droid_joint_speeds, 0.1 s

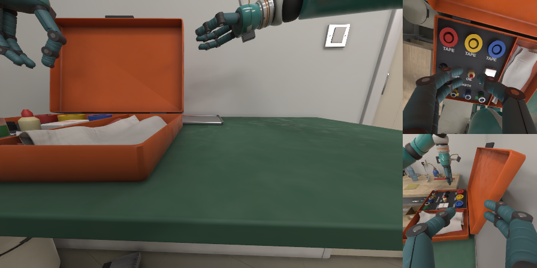R joints 111 38 -54 57 142 -66 27, 599 100 1146, -14 94 -30, 99 16 3, 50, tips 0 -34 145, 12 33 147, -12 33 147. L joints 121 104 -75 103 -69 106 -39, 422 418 1064, -1 0 -100, 37 -93 0, 25, tips 0 22 145, 12 -20 147, -12 -20 147. Torso joints 403. Base. Head 12 14. Camera 190 19 981, 95 19 -25, 20 -98 0

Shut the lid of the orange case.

[-0.02, -0.09, 0.04, -0.22, 0.11, 0.26, 0.22, 0.60, 0.000, 0.000, 0.000, 0.000, 0.000, 0.000, 0.000, 0.000, 0.000, 0.00, 0.07, -0.01, -0.02, 0.00, 0.02, 0.03, 0.81, 0.000, 0.000, 0.000, 0.000, 0.000, 0.000, 0.000, 0.000, 0.000, 0.001, 0.000, 0.000, 0.00, 0.00, 0.00]
